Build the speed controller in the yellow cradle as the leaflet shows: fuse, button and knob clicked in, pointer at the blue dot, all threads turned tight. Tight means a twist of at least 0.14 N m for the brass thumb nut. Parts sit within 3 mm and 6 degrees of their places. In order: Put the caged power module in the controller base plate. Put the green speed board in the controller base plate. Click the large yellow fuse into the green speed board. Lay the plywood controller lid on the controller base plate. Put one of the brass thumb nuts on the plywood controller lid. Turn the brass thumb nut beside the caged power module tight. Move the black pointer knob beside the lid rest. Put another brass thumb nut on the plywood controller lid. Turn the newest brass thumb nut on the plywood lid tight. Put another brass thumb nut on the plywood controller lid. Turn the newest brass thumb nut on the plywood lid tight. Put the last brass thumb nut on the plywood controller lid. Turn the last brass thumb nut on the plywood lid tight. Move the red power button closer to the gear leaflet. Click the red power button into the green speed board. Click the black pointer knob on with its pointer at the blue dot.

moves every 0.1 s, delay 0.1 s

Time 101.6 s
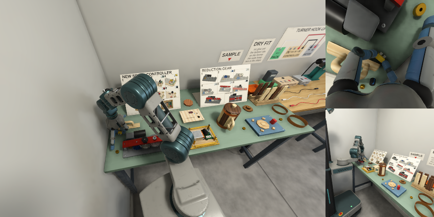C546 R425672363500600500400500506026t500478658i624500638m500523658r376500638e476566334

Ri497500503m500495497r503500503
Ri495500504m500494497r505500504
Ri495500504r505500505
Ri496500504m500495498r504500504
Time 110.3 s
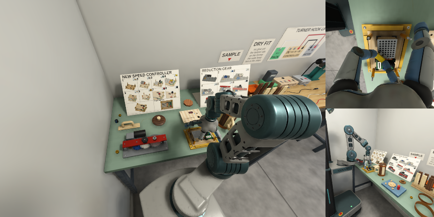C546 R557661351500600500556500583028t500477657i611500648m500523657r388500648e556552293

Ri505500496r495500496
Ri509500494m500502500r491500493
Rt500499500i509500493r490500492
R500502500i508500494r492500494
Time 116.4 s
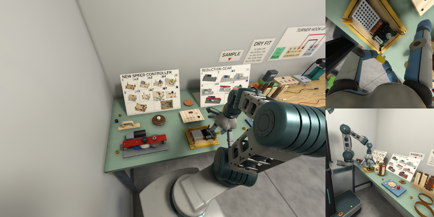C546 R577651346500600500598500520025t500479658i617500645m500523657r383500645e559552285

R498511493e505500499
R499511498e504500504
R499507502e504499505
R499501504e504500504
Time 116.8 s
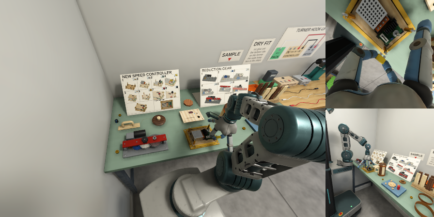C546 R576655343500600500598500520025t500479658i617500645m500523657r383500645e561552283

R499498505e503500503
R499497505e502500503
R499497506
R499497506
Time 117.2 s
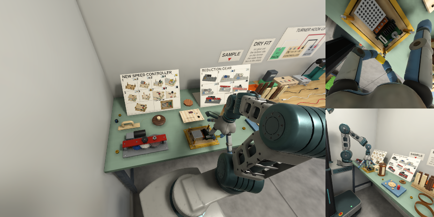C546 R576655345500600500598500520025t500479658i617500645m500523658r383500645e563552285

R499498505
R499499504
R499500504
R499500503
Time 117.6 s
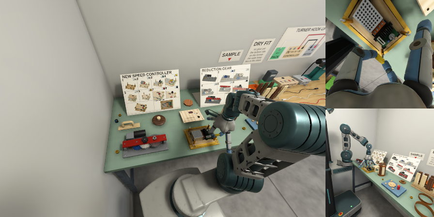C546 R575654347500600500598500520025t500479658i617500645m500523658r383500645e563552286

hold
hold
R501500498
R501499497
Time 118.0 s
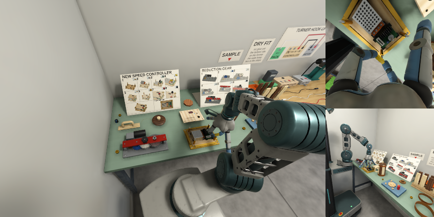C546 R575654347500600500598500520025t500479658i617500645m500523658r383500645e563552287

R500499497
hold
Rm500494498
hold
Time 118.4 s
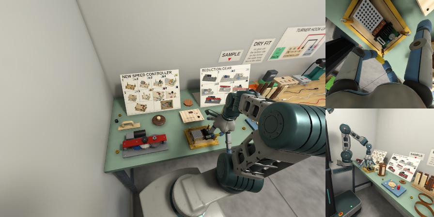C546 R575654346500600500598500520025t500479658i617500645m500523658r383500645e562552286

R500499500t500507497i501500499m500490497r499500499
R500495498t500515492m500477489
R499491498t500524486i499500501m500464478r501500501
R496492505t500528483i496500503m500458471r504500503
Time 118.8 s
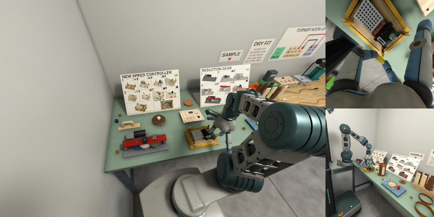C546 R575653346500600500598500520024t500480657i617500644m500522658r383500644e562552285

R493497514t500526484i495500504m500458470r505500504
R491503514i495500504r505500504
R490505510i495500503r505500503
R490509506i497500502r503500502
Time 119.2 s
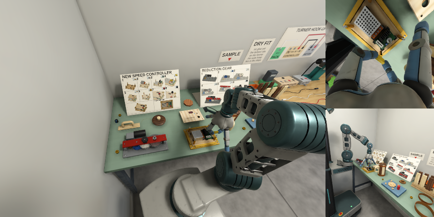C546 R573652350500600500598500520022t500481656i613500648m500522658r387500648e562552287

R490513506i497500502r503500502
R493515504i495500503r505500503
R496515501
R499512500
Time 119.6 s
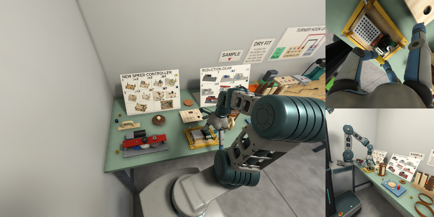C546 R569657352500600500598500520022t500481656i608500651m500522658r392500651e562552292

R500508500i497500502r503500502
R500504500
hold
hold
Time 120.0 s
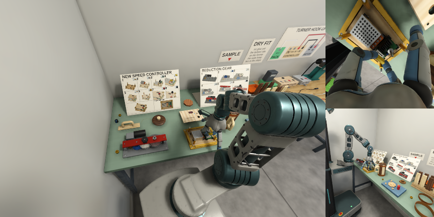C546 R569661352500600500598500520022t500481656i604500653m500522658r396500653e562552295

Rt500525485i501500499m500458469r499500499
hold
hold
R500500501497500501500i498500501r502500501
R500500501494500502500
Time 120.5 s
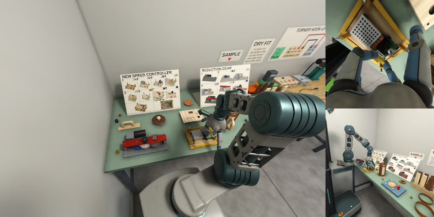C546 R569661352500600500598500520022t500481656i604500653m500522658r396500653e562552295

R500500502490500502500i496500502r503500502
R500500502488501503500
R499501503488500503500
R499502502490500502500i498500501r500500499
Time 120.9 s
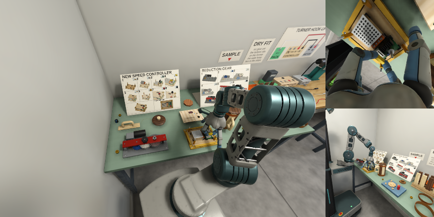C546 R568661353497599487598506519022t500481656i601500654m500522658r398500654e562553304

R500504501494500501500
R500506500497500500500
R500505500499500500500i498500501m500458468r504500502
R500503500
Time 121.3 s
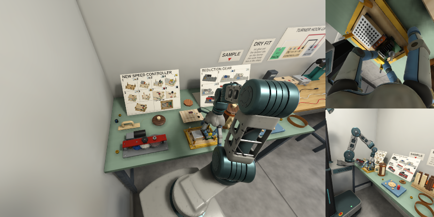C546 R568662353495597477598510518022t500481656i600500655m500522658r399500654e563555312

R500502500
R500502500
hold
hold
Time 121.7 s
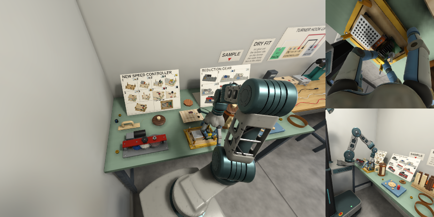C546 R568663353495597477598510518022t500481656i598500656m500522658r403500656e563555312

R500500501
hold
R499500501
hold
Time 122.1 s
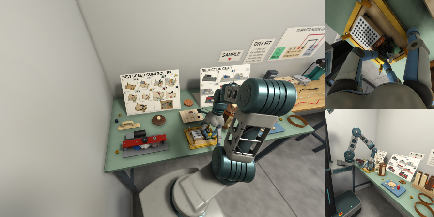C546 R568664353495597477598510518022t500481656i598500656m500522658r403500656e563555313

R500500499503500501500
R501501498506500501500
R500501497506500498500
R499501498504500495500
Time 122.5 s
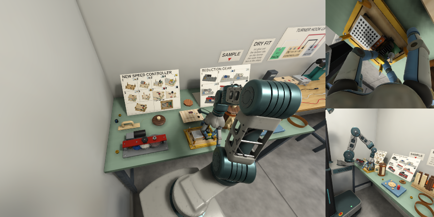C546 R568664353494598482598509519022t500481656i598500656m500522658r403500656e563554310

R498501500503500494500
R498502500503500494500
R499503499503500496500
Rt500524486
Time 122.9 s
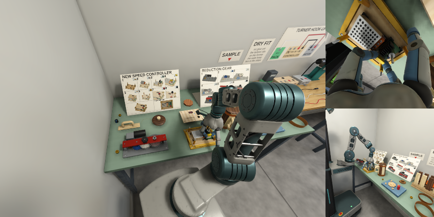C546 R568664353503599487598500519022t500481656i598500656m500522657r403500656e561553307

R500503500
hold
hold
hold
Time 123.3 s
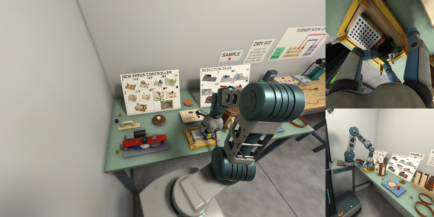C546 R568664353503599488598499519022t500481656i598500656m500521657r403500656e561553306

R500504500
R500505500
R500507500
R500508500
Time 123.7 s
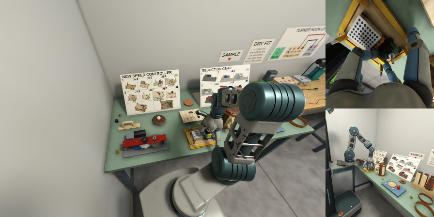C546 R568665353503599488598499519022t500481656i598500656m500521657r403500656e561553306

R500508499
R499508499
R499507500
hold
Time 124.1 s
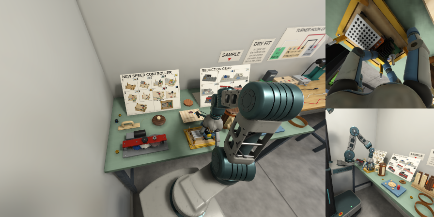C546 R568666353503599488598499519022t500481656i598500656m500522657r403500656e561553307

hold
hold
R499501500
R499498500
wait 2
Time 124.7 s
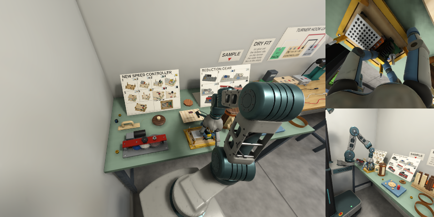C546 R568665353503599488598499519022t500481656i598500656m500521657r403500656e561553306

hold
Rt500518491m500466478
Rt500506497m500487494
Rt500499500m500501500
Rt500497500m500503500
hold
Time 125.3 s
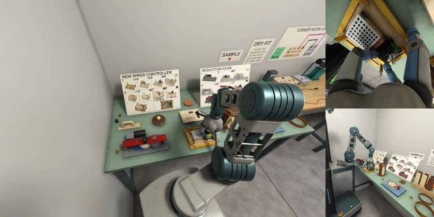C546 R568665353503599488598499519024t500480656i598500656m500523658r403500656e561553306

hold
R500500500
R500499500
R501499500t500497501
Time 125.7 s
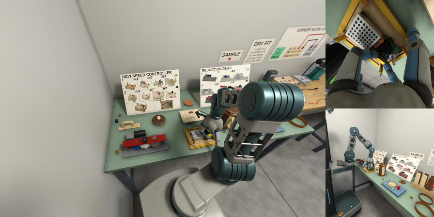C546 R568665353503599488598499519027t500479656i598500656m500525658r403500656e561553306

R501498500t500497501
R500496500
R500493500501501500500t500498500
R500489500502500500500t500499500i507500496r492500496
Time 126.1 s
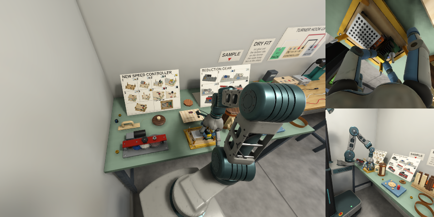C546 R568664353503599488598499519030t500476657i598500656m500525657r403500656e561553306

R500484499504500501500i515500491r485500491
R500479499505500502500t500499501i520500487m500501500r485500491
R500477499505500502500i516500489r486500490e504499473
R501478500505499501500i512500491r488500491
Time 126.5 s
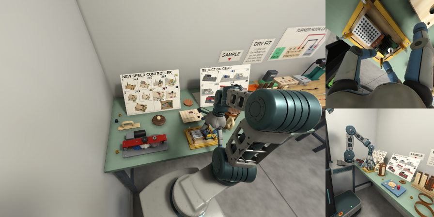C546 R568657353501600494598500519031t500475657i614500647m500525657r389500648e561552298

R501482500504500501500i507500494r490500492
R499487500503500501500i505500496r492500494
R499494500
hold
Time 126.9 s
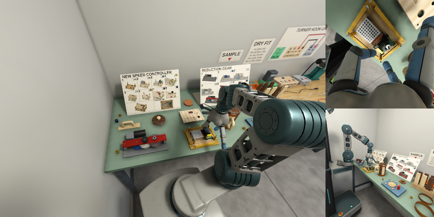C546 R568649353500600500598500519032t500474658i623500639m500526657r377500639e561552289

Ri501500499
hold
hold
R500493500
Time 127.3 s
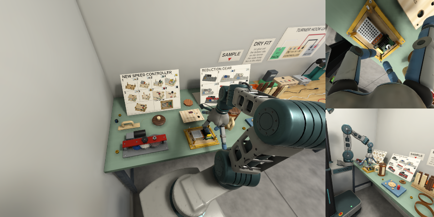C546 R568649353500600500598500519032t500474658i624500638m500526657r376500638e561552289

R500485500
R500478500
R500476500
R500479500
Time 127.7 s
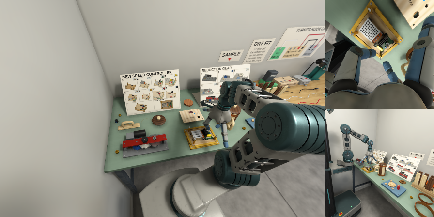C546 R568643353500600500598500519032t500474658i624500638m500526657r376500638e561552286

R500484500
R500491500
hold
hold
